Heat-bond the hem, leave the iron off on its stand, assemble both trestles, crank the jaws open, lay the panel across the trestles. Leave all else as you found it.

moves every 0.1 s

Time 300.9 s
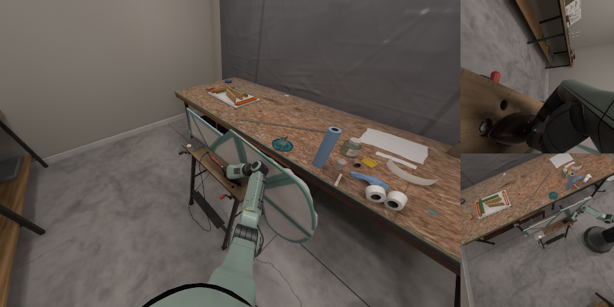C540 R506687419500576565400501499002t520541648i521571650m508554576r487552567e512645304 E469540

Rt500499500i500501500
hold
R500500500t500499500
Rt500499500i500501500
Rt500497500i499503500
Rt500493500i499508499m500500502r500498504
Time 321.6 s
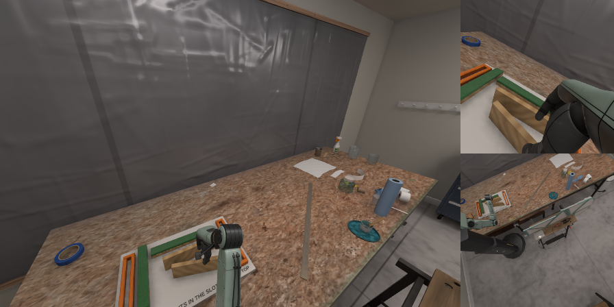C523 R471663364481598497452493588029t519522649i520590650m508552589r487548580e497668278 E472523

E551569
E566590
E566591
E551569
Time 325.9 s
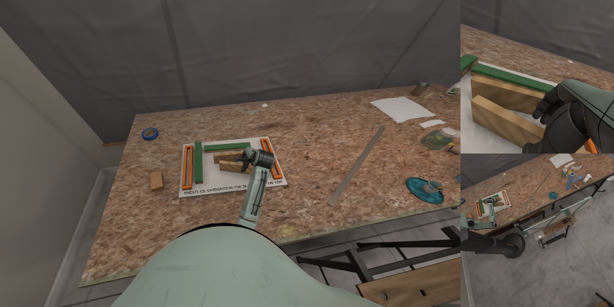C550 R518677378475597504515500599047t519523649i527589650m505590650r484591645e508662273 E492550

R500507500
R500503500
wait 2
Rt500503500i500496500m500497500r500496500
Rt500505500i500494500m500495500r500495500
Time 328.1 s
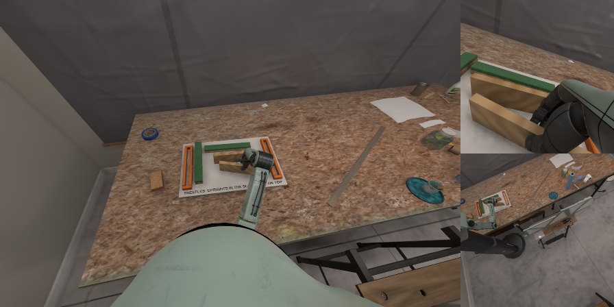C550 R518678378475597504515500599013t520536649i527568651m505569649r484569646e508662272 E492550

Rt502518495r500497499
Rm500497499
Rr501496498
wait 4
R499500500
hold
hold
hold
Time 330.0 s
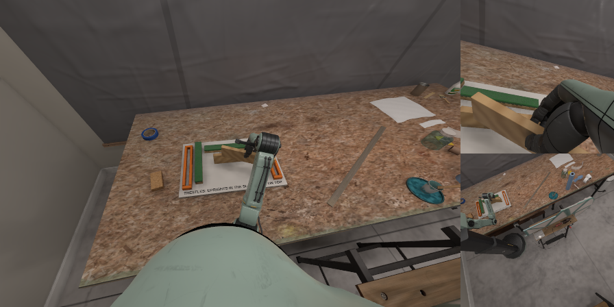C550 R523653381475596508529500596013t520536649i528568650m505569649r484568645e512657285 E492550

R522496513499518500500
R522500513500518500500
R522502512500518499500t500518495i499488496m500499500r500498499
R522502513500518499500
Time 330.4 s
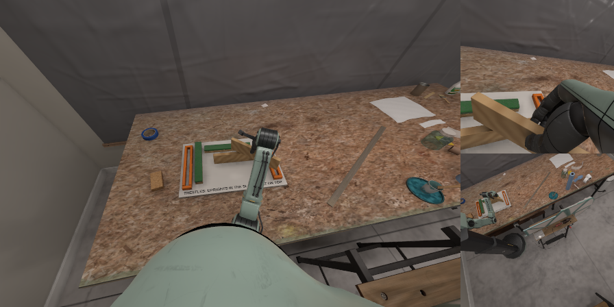C550 R533653387478597513554501584013t520537649i527569651m505569650r484568646e513655289 E492550

R522501513501518499500
R522502513501518499500
R521502513500518499500
R521501514500518499500
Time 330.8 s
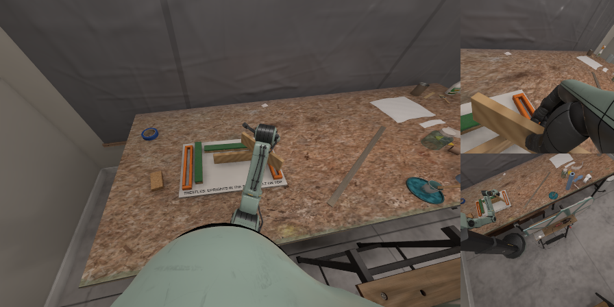C550 R542654393482597519575500567013t520537649i527569651m505570650r484568646e513652293 E492550

R522501514500518499500
R522502513500519500500
R522502513501519500500
R521502514501518499500
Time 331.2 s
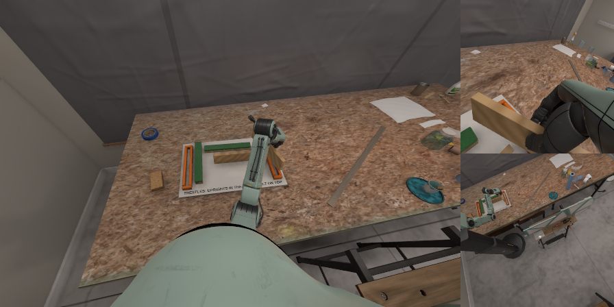C550 R552655399488596524590501543013t520537649i527569651m505570650r484569646e514649299 E492550

R521502514500518499500
R521501513500518499500
R520504512500517499500
R517510511500515499500
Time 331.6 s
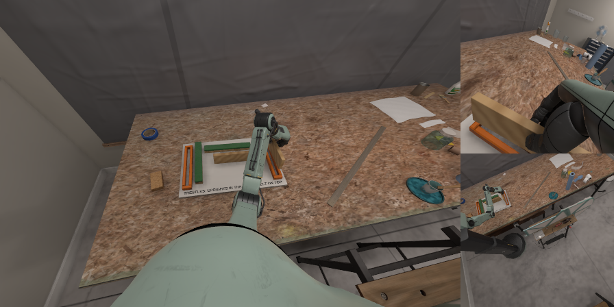C550 R562657405495597525598500518013t520537649i527569651m505570650r484568646e515643306 E492550

R510520507500509500500
R504527503
R501524500
R500515499
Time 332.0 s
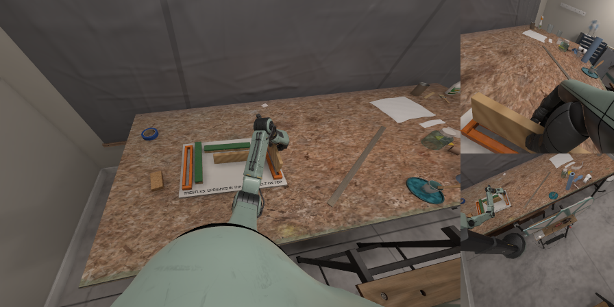C550 R564667407496597525599501513013t520537649i527569651m505570650r484569646e515643306 E492550

R499506499
hold
R500499500
hold
R500500499
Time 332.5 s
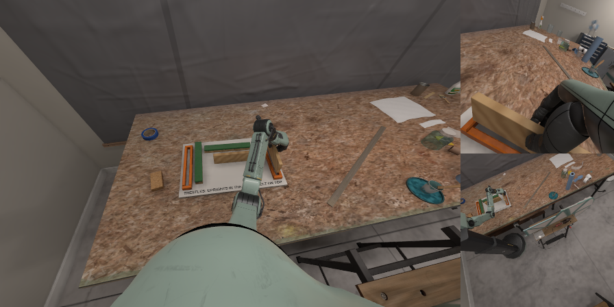C550 R564668407496597526599500513013t520537649i527569651m505570650r484568646e515643306 E492550

R500504498500499499500
R499508497501498499500
R499511498
R500512499500499500500
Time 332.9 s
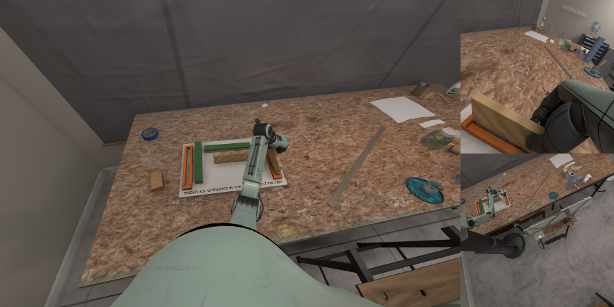C550 R564672406497596526599499515013t520537649i527569651m505570650r484568646e515645303 E492550

R500513499
R500512499
R500510500
R500507500
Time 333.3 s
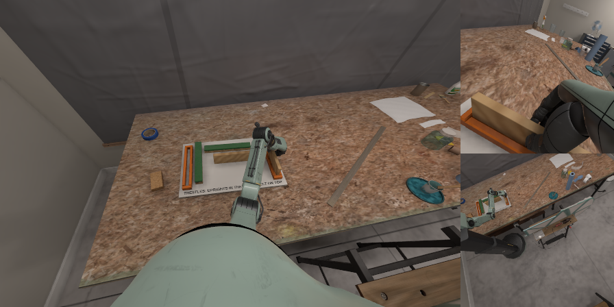C550 R564678406496597526599500516013t520537649i527569651m505570650r484568646e514646302 E492550

R500503500
Rt500517495i499486495m500498499
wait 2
R500501499t500508498i500493498m500499500r500499499
Rt501500500i501500500m500500501r500500501
Rt500499500i500501500m500501500r500501500
Rr500501500
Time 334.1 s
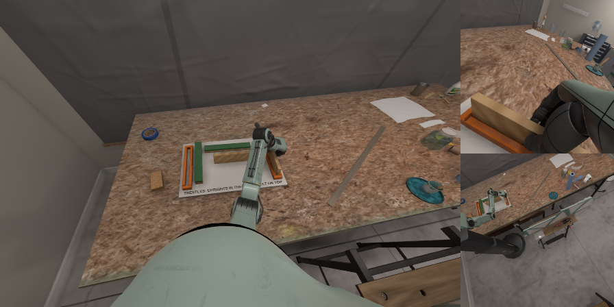C550 R564678406496596526599499516016t520535649i527570651m505570650r484569646e514647302 E492550

Rt499500500i500501500m500502500r500501499
Rt500499500m500502500r500502500
Rt500495500i500505500m500505500r500505500
Rt500493499i500510499m500508500r500511500
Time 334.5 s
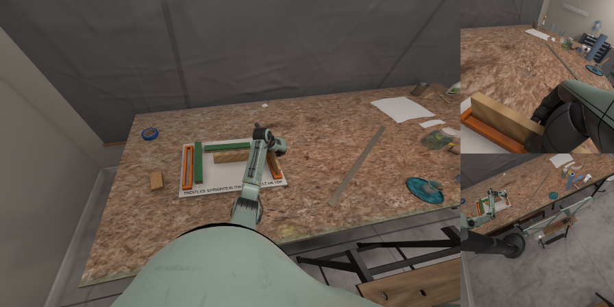C550 R564679406496597526599500516023t520532649i527574651m505574650r484573645e514647302 E492550

Rt500492500i500512499m500511500r500511500
Rt500491500i500512499m500511500r500511500
Rt500495500r500508500
Rt500498500m500504500
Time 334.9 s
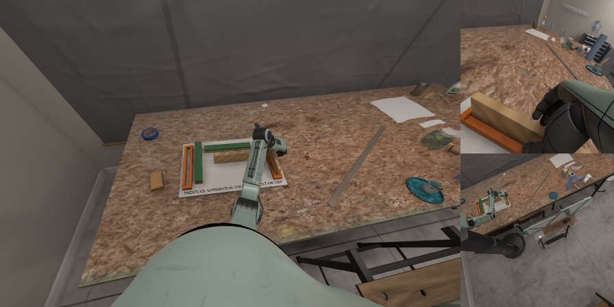C550 R564679406496597526599499516044t520524649i527587650m505586650r484587645e514647302 E492550

Rt500501500
hold
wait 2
R500489500
R499477500
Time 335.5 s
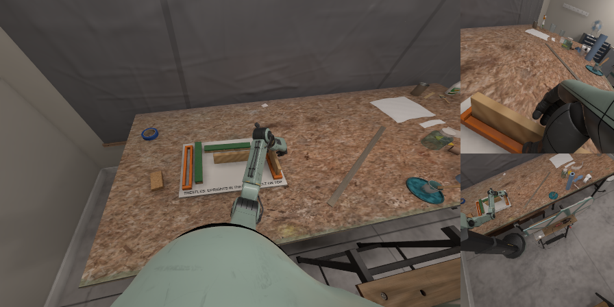C550 R564677406496597526599500516044t520524649i527587650m505587650r484588645e514646302 E492550

R498467499503498498500
R496464497505494496500t499499500i500501500m500501500r500501500
R489465496505491493500
R482469498503490492500i500501500m500501500r500501500
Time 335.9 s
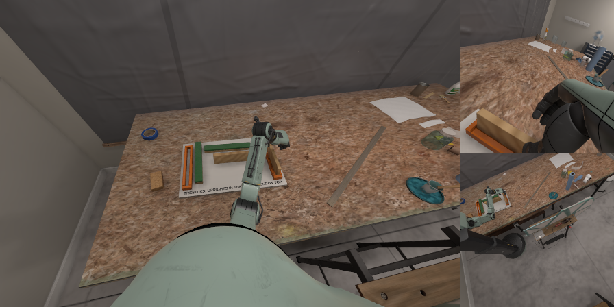C550 R561662405500595532597492523045t519524649i527588650m505588650r484589645e513648301 E492550

R474482506495492495500t500498500i500502500m500502500r500502500
R469495514487496498500t500499500i500501500m500501500
R467503516483500500500t500498500i500502500m500502500r500502500
R466505513482503502500i500501500
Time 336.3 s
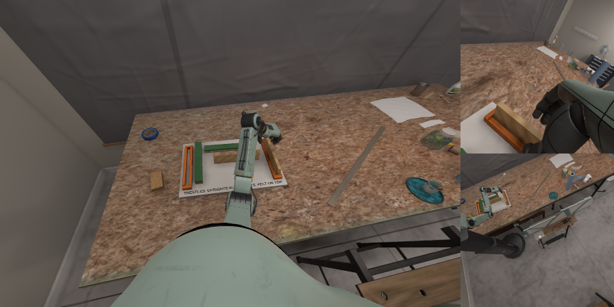C550 R549658409503598517595492531048t519523649i527590650m505590650r484591645e508642309 E492550

R464503509482505502500t500498500i500501500r500501500
R461499506482505501500m500501500
R457495503483506500500i500501500m500501500r500501500
R454492503485506499500r500501500
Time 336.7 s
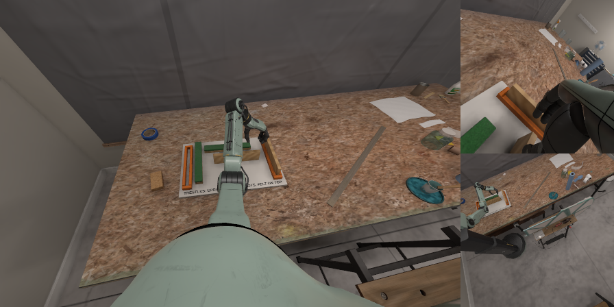C550 R532658410502600490597501524051t519521649i527591650m505591650r484592645e500628323 E492550

R450489507489504497500t500499500i500502500m500501500r500502500
R448487510494502495500i500501500
R447489511498501494500t500498500i500501500m500501500
R446492509500501494500i500501500m500501500
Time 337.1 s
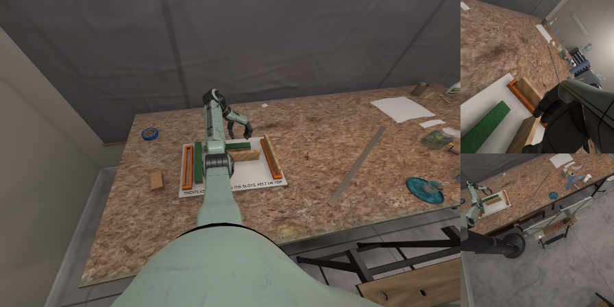C550 R510653414508598479598496519053t519520649i527592650m505592650r483593645e487614332 E492550

R445496506503500495500
R445500502506500496500
R446507496508500498500
R447512492509500500500
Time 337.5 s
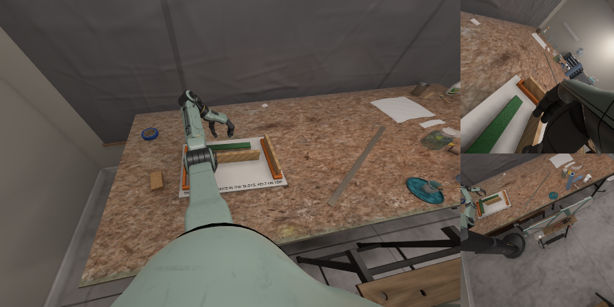C550 R486653415514598487598488518055t519519649i527593650m505593650r483593645e472611331 E492550

R450518487511501502500
R454521483512501503500
R458524478513501505500
R463525474514501507500
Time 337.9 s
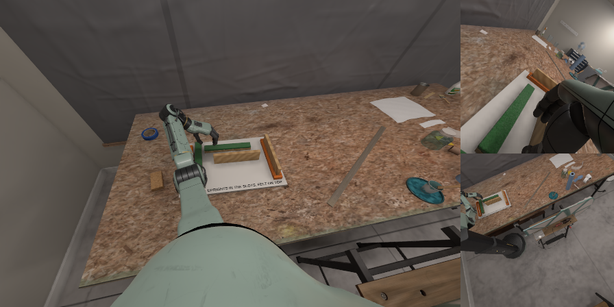C550 R465662408510599505598489515055t519519649i527593650m505593650r483593645e464623319 E492550

R470523473514500509500
R477519475513499509500
R485513482509500507500
R491508489505500504500
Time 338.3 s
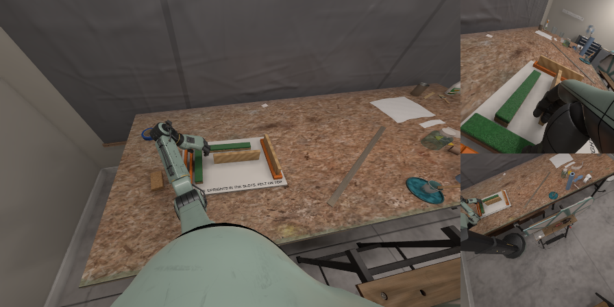C550 R453670399498597524599498513055t519519649i527593650m505593650r483593645e465639304 E492550

R496504495502500502500
hold
hold
hold
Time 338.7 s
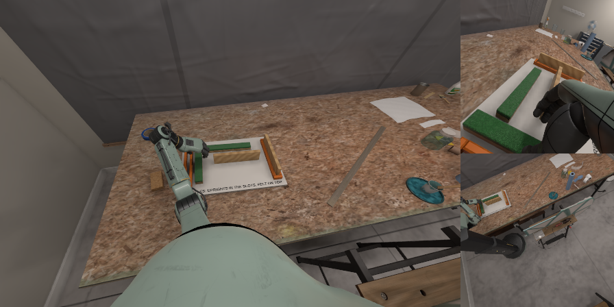C550 R452671397497597526599500513055t519519649i527593650m505593650r483593645e465641302 E492550

R500510500
R500519500
R500522499
R499520499
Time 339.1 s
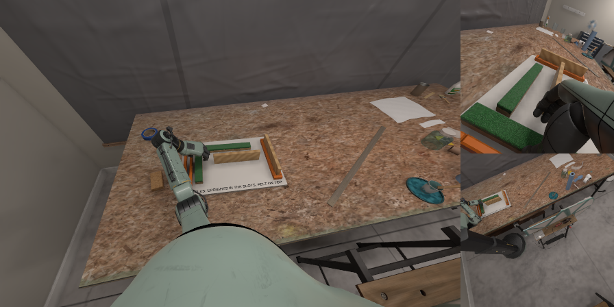C550 R452679397497597525599500513055t519519649i527593650m505593650r483593645e466642301 E492550

R499516500
R500513500
R500511500
R501510500
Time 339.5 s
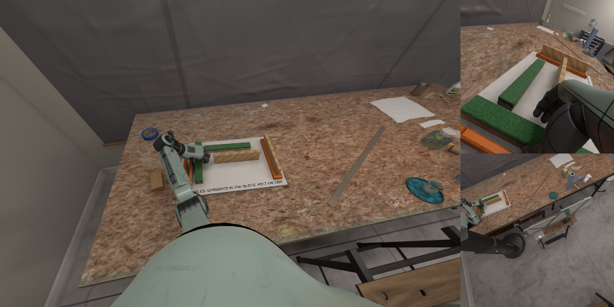C550 R452685397497597526599500513055t519519649i527593650m505593650r483593645e466643300 E492550

R503508500
R505505500
R505505500
R505505501
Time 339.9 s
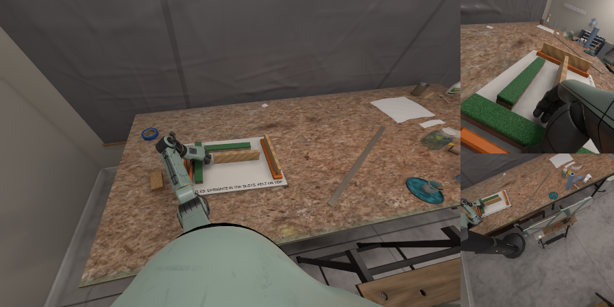C550 R454687398496597526599500514056t519518649i527593650m505593650r483593645e467644300 E492550

R505506501
R505507501t501502500
hold
hold
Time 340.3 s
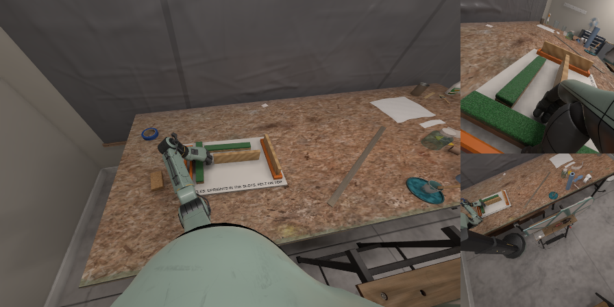C550 R455689398496597526599500514056t520517649i527593650m505593650r483593645e468644299 E492550

Rt500501500i500499500m500498500r500498500
Ri500495500m500494500r500495500
Rr500495500
Ri500495500m500494500r500495500
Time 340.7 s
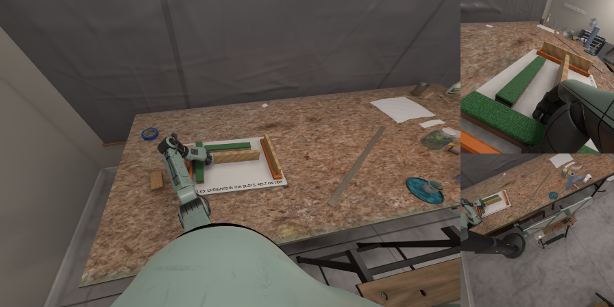C550 R455689398497597526599500513051t520517649i527589650m505587650r484589645e468644299 E492550

Ri500495500m500494500r500495500
Rm500494500r500495500
Ri500495500m500494500r500495500
Ri500496500m500494500r500495500
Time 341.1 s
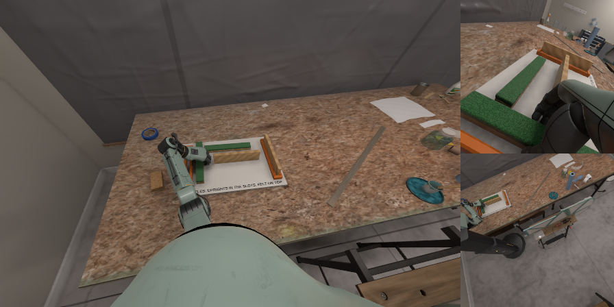C550 R455689398497597526599500513045t519517649i527583650m505580650r484582645e468644299 E492550

Ri500495500m500494500r500495500
Ri500495500m500494500r500495500
Ri500495500m500499499r500495500
Ri500495500r500495500
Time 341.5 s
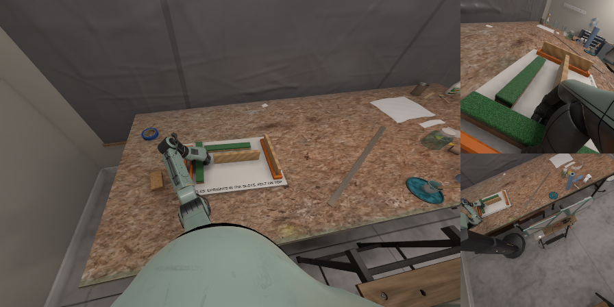C550 R455689398497597526599500513041t519517649i527577650m505577650r483576646e468644299 E492550

Rt500505500i501500500m500498499r500499500
Rt500511499i500498499m500495499r500499499
R499501500t501517498i500495498m500494499r500498499
Rt501520497i499492498m501493498
Rr501497499
R500500500
